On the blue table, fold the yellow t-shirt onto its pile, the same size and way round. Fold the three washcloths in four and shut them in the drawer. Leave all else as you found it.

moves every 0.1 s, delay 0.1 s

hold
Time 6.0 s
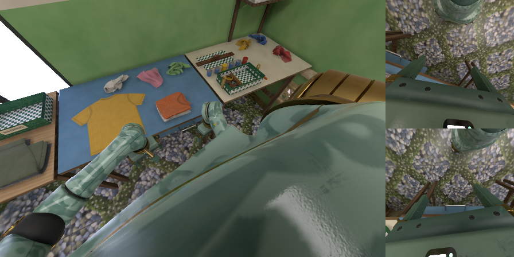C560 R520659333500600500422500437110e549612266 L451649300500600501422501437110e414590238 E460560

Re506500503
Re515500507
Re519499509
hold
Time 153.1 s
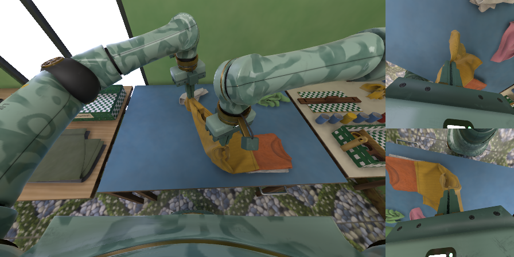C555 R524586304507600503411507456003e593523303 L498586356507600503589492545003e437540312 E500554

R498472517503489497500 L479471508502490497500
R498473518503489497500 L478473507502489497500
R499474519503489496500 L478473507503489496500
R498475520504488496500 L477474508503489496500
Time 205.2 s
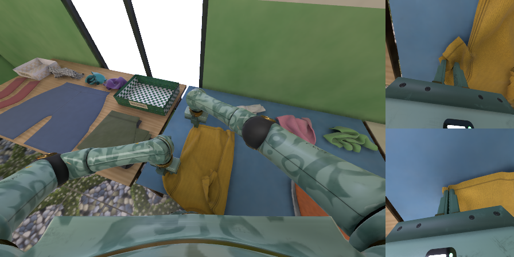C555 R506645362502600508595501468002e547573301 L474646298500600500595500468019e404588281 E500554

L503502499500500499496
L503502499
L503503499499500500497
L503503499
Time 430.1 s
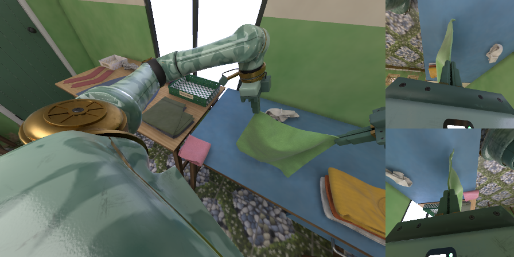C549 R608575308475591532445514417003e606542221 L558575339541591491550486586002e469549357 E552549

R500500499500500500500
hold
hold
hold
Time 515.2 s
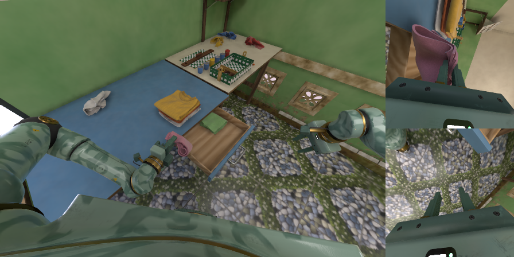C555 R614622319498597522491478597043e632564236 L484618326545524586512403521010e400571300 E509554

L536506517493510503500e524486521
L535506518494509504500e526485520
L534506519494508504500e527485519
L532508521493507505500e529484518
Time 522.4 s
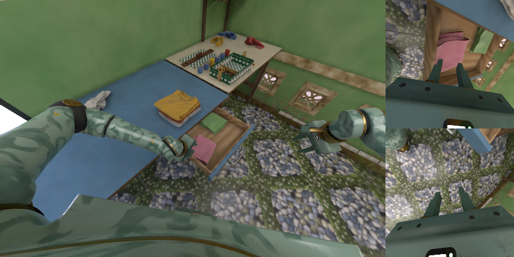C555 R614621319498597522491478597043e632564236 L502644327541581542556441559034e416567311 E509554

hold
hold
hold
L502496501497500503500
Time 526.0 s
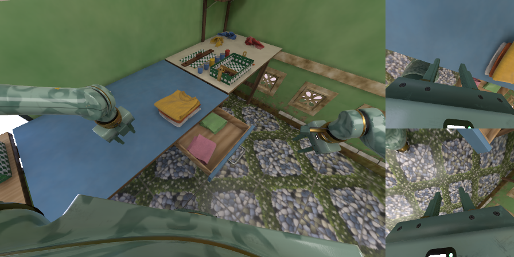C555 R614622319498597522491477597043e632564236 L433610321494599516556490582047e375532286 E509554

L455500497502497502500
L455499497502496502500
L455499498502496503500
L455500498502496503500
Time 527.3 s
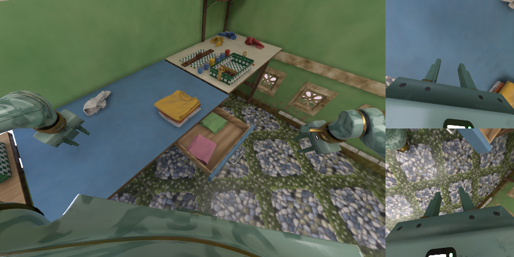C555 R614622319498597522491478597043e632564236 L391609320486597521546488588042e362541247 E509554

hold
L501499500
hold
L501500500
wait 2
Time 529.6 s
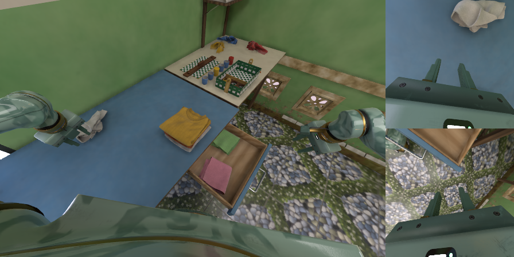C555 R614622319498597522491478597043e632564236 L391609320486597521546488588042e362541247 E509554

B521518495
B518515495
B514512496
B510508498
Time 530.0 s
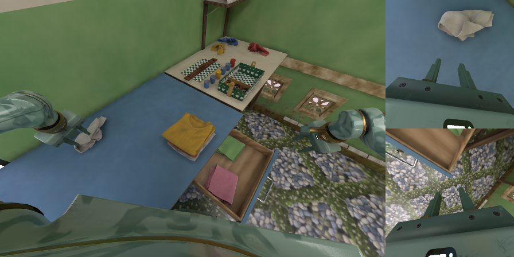C555 R614622319498597522491478597043e632564236 L391609320486597521546488588042e363541247 E509554

B506504499
hold
hold
hold
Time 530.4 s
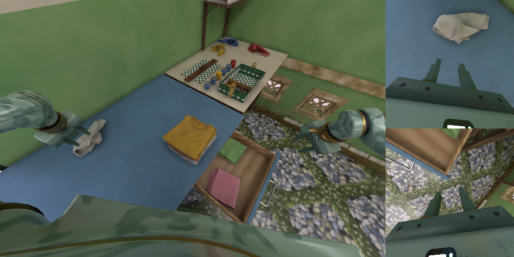C555 R614622319498597522491478597043e632564236 L391609320486597521546488588042e362541247 E509554

hold
L495501503500503499500
L489501506500507497500
L483503508500511495500
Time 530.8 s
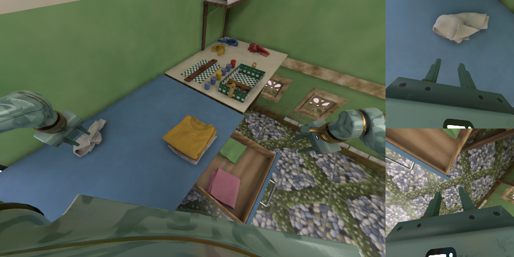C555 R614622319498597522491478597043e632564236 L390610320487597521548488587042e362541247 E509554

L480504510500514493500
L479505512501515493500
L480505512501515493496
L482505511501514493500
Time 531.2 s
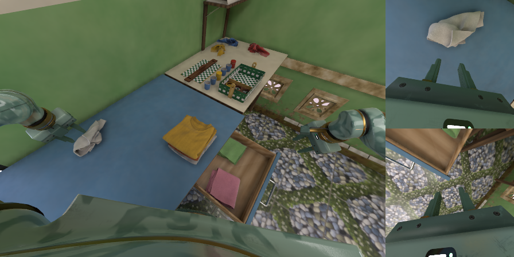C555 R614622319498597522491477597043e632564236 L382611325500598522563483576042e362542245 E509554

L484505510502514492500
L486506510502515492500
L487506509502515492500
L488507509502514492500
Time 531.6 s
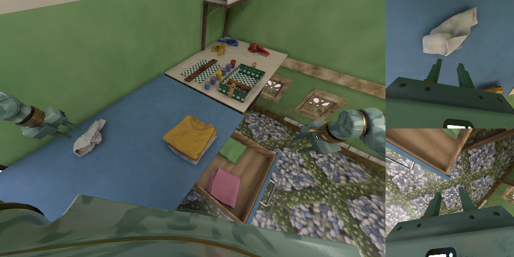C555 R614622319498597522491477597043e632564236 L375614330516596522575474560038e362542248 E509554

L488507509502514492500
L489507508503514492500
L490508508503513491500
L492508507503512491500
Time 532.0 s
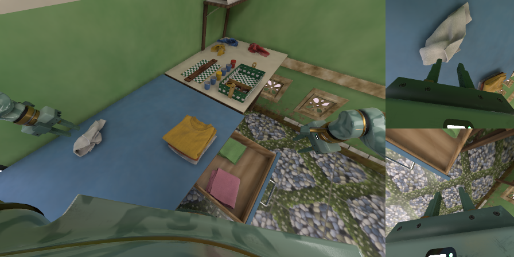C555 R614622319498597522491478597043e632564236 L370618334533592519582462542038e363540257 E509554

Re500500499 L493506507503512492496e508503528
L496504507503509494500e507510520
L499505504502506495500e505516513
L500504500501503497500e502512504
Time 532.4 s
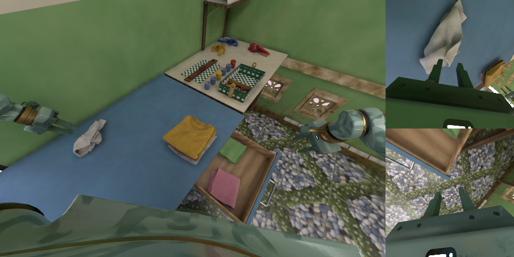C555 R614622319498597522491477597043e632564236 L367620337547587516583450527034e366541268 E509554

L499502498500501499500e501506499
hold
hold
hold
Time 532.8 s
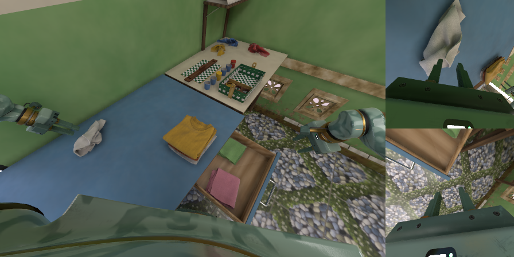C555 R614622319498597522491477597043e632564236 L367622337550585515582448524034e367545269 E509554

L503506500497494499500
L506513501494490498500
L508515502496493498500
L508515502
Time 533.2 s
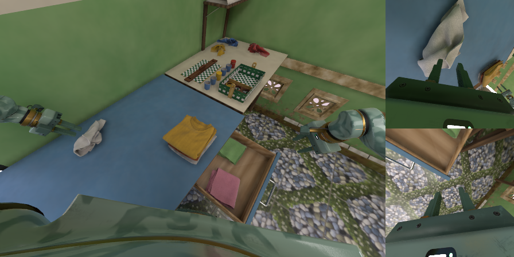C555 R614622319498597522491477597043e632564236 L368625337550585515579448533034e368546270 E509554

L507513502e502510503
L506510502500500501496e502508501
L503507500e501505499
L501505500500500500490
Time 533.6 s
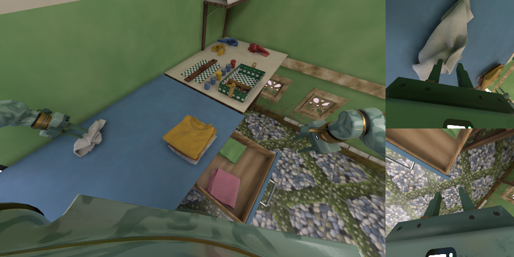C555 R614622319498597522491478597043e632564236 L372630338550585515578448535032e369549271 E509554

L498504499
L497502499500500500492
L496502498
L496502498500500500493
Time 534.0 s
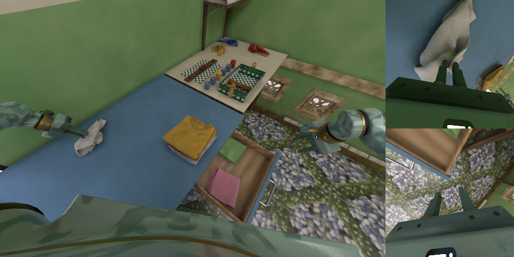C555 R614622319498597522491478597043e632564236 L371632338550585515578448535014e369551272 E509554

L496502499
L497502499500500500495e501506498
L497501499
L497501499
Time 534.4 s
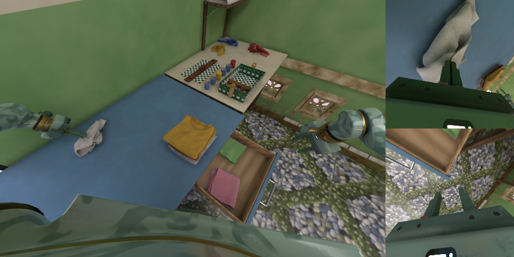C555 R614622319498597522491478597043e632564236 L370633338550585515578448535002e370552272 E509554

hold
L499500499
hold
L500500499
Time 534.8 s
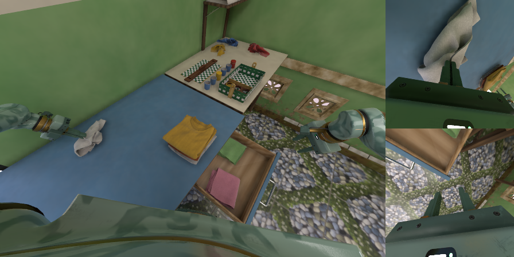C555 R614622319498597522491478597043e632564236 L369634338550585515578448535002e370553272 E509554

hold
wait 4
L499499500
hold
hold
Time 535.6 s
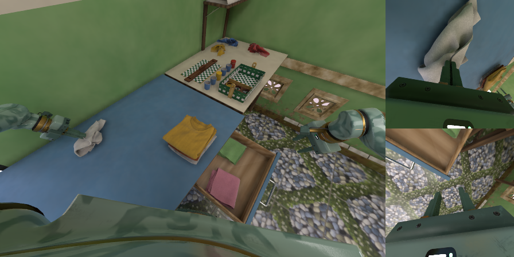C555 R614622319498597522491478597043e632564236 L369634338550585515578448535002e370553272 E509554

L500500499
hold
L500495499500499501500
L500486500500497503500
L502474500500494506500
L504464501500492508500
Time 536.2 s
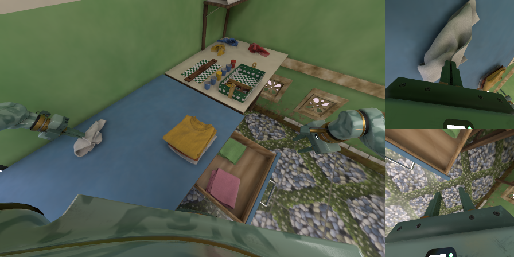C555 R614622319498597522491478597043e632564236 L369631337548586516578450537002e368550270 E509554

L505457501500491508500
L506455501501490506500
L508456502502490505500
L510457503502491504500
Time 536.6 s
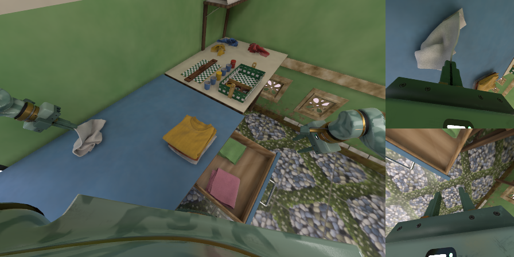C555 R614622319498597522491478597043e632564236 L370614338535591522578459547002e364537259 E509554

L512458503502491504500
L515458503502490504500
L517459503503490503500e501481489
L518459504503491503500
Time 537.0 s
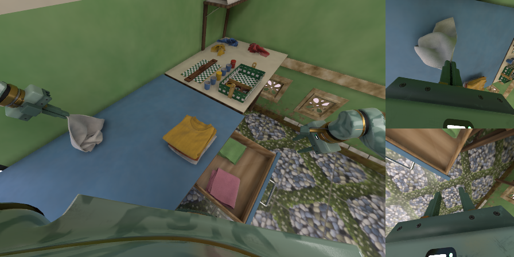C555 R614622319498597522491478597043e632564236 L376595339524592530573462557002e363528252 E509554

L520460504503491503500
L521461505503491502500
L522462504504492502500
L524463503504493502500
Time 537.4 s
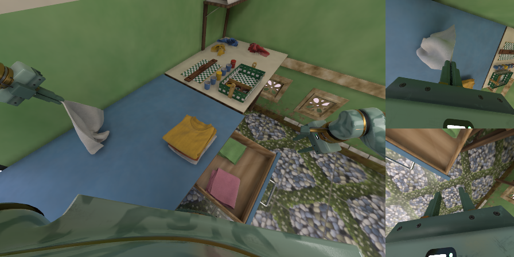C555 R614621319498597522491478597043e632564236 L384577341515591537566463565002e364522249 E509554

L527464503505493502500
L529466504505493501500
L531468504504494501500e499515518
L534470504504494500500e500536533
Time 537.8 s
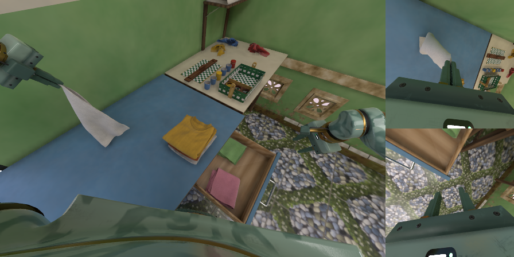C555 R614621319498597522491478597043e632564236 L396561342507589545561460569002e364521251 E509554

L535475504504494498500e506557549
L537480505503494497500e516554558
L541484506502495497500
L545486507502496497500
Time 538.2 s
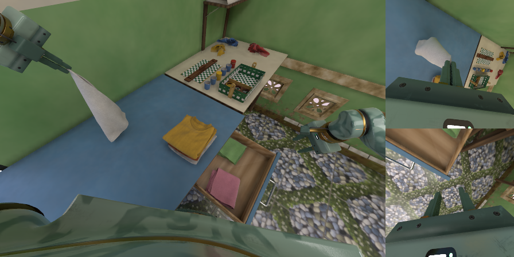C555 R614622319498597522491478597043e632564236 L411550344505586551553454571002e367540269 E509554

L546490507501496496500
L545492507501497496500
L538495506502498497500
L527498503502498497500
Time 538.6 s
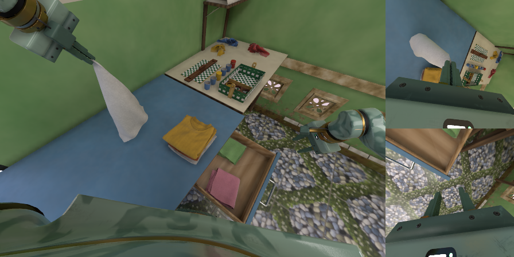C555 R614622319498597522491478597043e632564236 L430545347506584553547451573002e377543288 E509554

L515499501
hold
hold
hold
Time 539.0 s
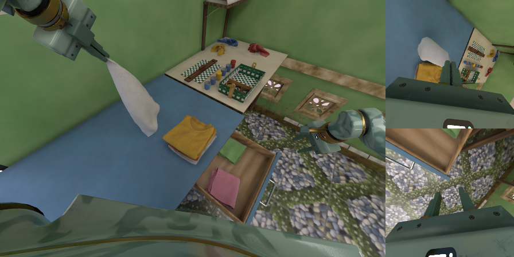C555 R614622319498597522491478597043e632564236 L438545348507583555545448573002e381542294 E509554

hold
hold
hold
hold
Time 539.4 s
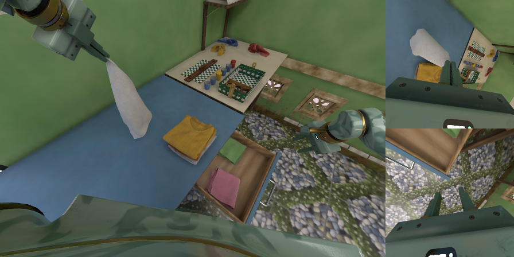C555 R614622319498597522491478597043e632564236 L438545348507583555545448573002e381542294 E509554

hold
B499500501
B495499507
B486498518
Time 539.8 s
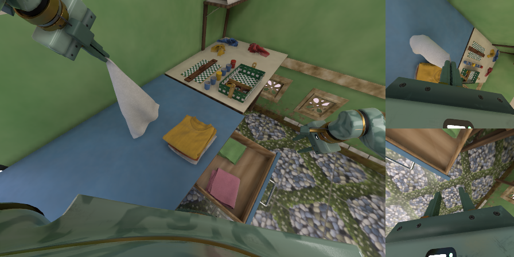C555 R614622319498597522491478597043e632564236 L438545348507583555545448573002e381542293 E509554

B477497530
B468495542
B460493552
B454491561
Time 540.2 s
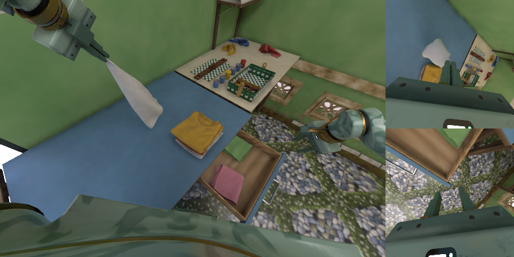C555 R614622319498597522491478597043e632564235 L438545348507584555545448573002e381542293 E509554

B449490567
B444489572
B442488576
B442488577
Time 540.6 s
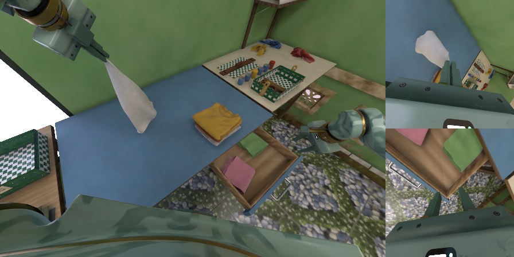C555 R614622319498597522491478597043e632564235 L438545348507583555545448573002e381542293 E509554

B443489575
B445490571
B450490566
B455491559
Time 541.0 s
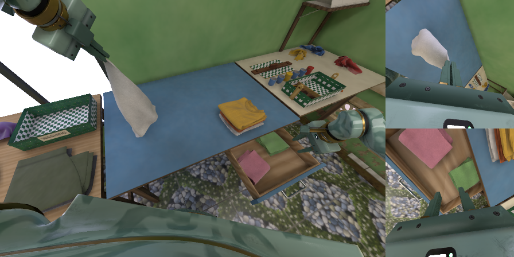C555 R614622319498597522491478597043e632564236 L438545348508583555545448573002e381542294 E509554

B462493549
L501500501499499500500 B470495539
B479497528
B488499515
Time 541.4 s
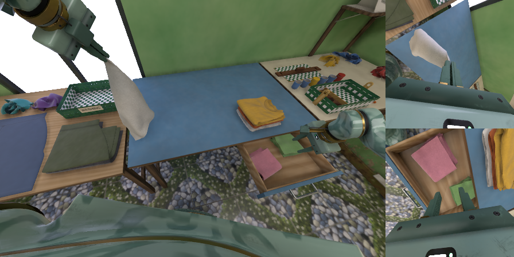C555 R614622319498597523491477597043e632564236 L438545348507583555544448573002e381542294 E509554

hold
hold
hold
hold
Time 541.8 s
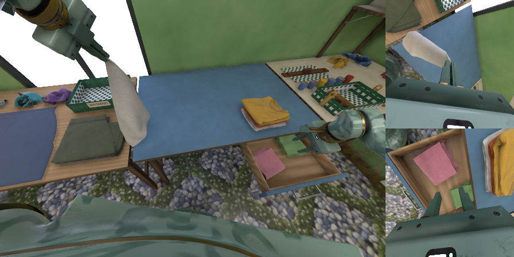C555 R614622319498597522491478597043e632564236 L438545348507584554544449574002e381542294 E509554

hold
hold
hold
hold
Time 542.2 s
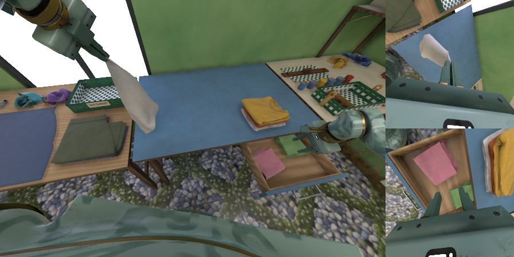C555 R614622319498597522491478597043e632564236 L438545348507584554544449574002e381542294 E509554

hold
hold
hold
hold
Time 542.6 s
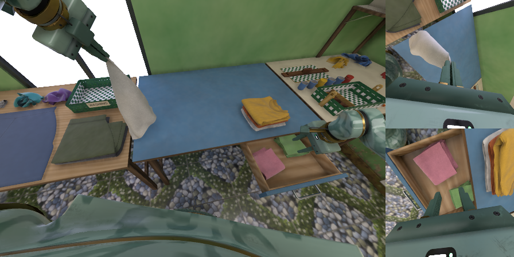C555 R614622319498597522491478597043e632564236 L438545348507584554544449574002e381542294 E509554

hold
hold
hold
hold
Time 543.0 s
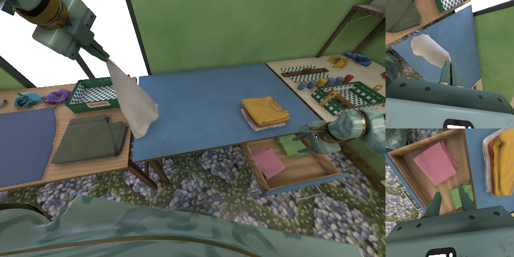C555 R614622319498597522491478597043e632564236 L438545348507584554544449574002e381542294 E509554

hold
hold
hold
hold
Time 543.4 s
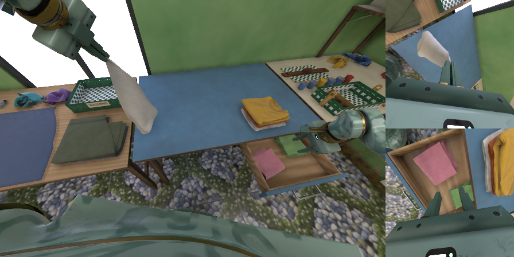C555 R614622319498597522491478597043e632564236 L438545348507584554544449574002e381542294 E509554

hold
hold
hold
hold
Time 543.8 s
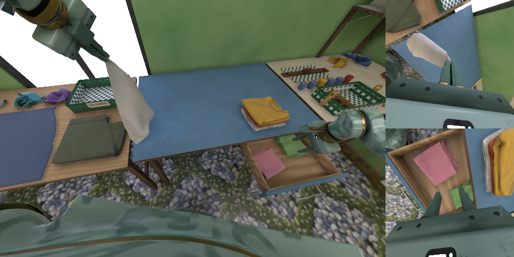C555 R614622319498597522491478597043e632564236 L438545348507584554544449574002e381542294 E509554

hold
hold
hold
hold
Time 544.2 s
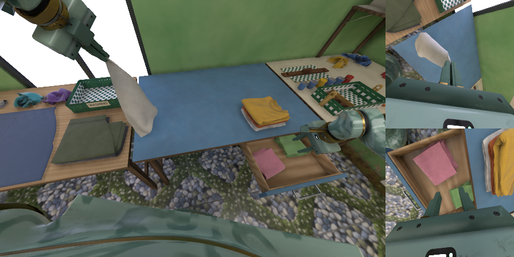C555 R614622319498597522491478597043e632564236 L438545348507584554544449574002e381542294 E509554

hold
hold
hold
hold
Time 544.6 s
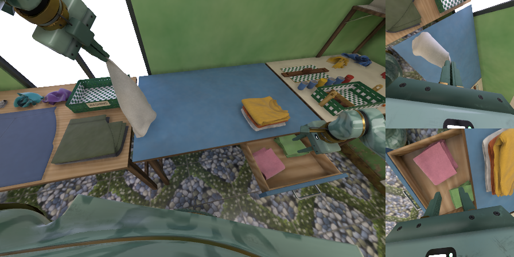C555 R614622319498597522491478597043e632564236 L438545348507584554544449574002e381542294 E509554

hold
hold
hold
hold
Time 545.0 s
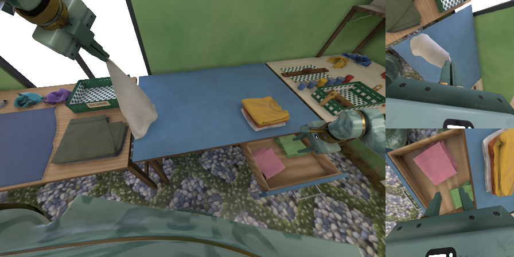C555 R614622319498597522491478597043e632564236 L438545348507584554544449574002e381542294 E509554

hold
hold
hold
hold
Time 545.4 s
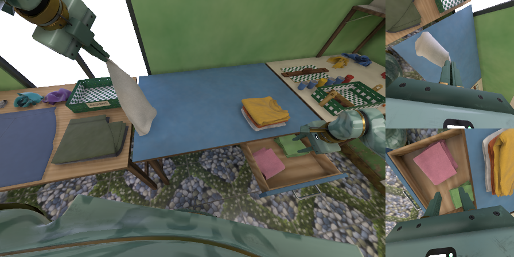C555 R614622319498597522491478597043e632564236 L438545348507584554544449574002e381542294 E509554

hold
hold
hold
hold
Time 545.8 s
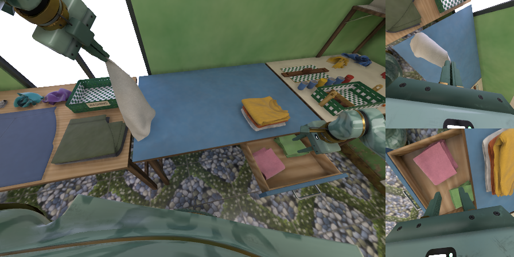C555 R614622319498597522491478597043e632564236 L438545348507584554544449574002e381542294 E509554

hold
hold
hold
hold
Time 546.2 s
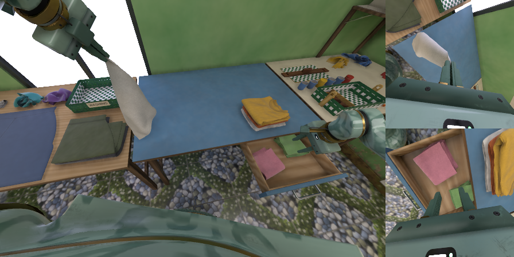C555 R614622319498597522491478597043e632564236 L438545348507584554544449574002e381542294 E509554

hold
hold
hold
hold
